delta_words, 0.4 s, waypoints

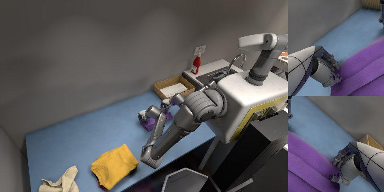R 233 1053 1023, 3 100 -4, -59 5 80, 24, tips 15 29 135, 24 68 135, 7 71 136, -11 66 132. L 65 1052 898, 3 100 -4, 59 -5 -80, 15, tips 16 -37 134, 24 -66 135, 6 -69 136, -11 -64 131. Base. Camera 1081, 4 66 75, 100 -5 0

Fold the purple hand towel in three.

R right 4 down 1 near 5 tipaway 1 open 7t500500499i500507500m500508500r500508500 L right 4 down 1 near 6 tipaway 1 open 12t499506500i500492500m500493500r500493500 B500500500
